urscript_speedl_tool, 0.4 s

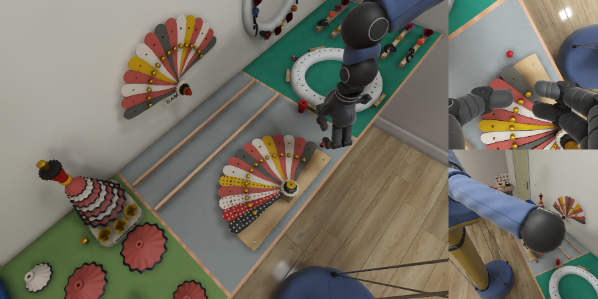R 277 685 446, 0 100 0, 21 0 -98, 24, tips 0 -24 158, 15 22 160, -15 23 160. Base. Camera 1590, -6 86 51, 100 8 0

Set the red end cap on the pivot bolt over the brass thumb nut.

speedl(in_tool([0.107, -0.075, 0.104, 0.00, 0.00, -0.84]), a=5)
rq_move(216)
set_thumb([0.000, 0.000, 0.000])
set_index([0.000, 0.000, 0.000])
set_middle([0.000, 0.000, 0.000])
set_base([0.000, 0.000, 0.002])
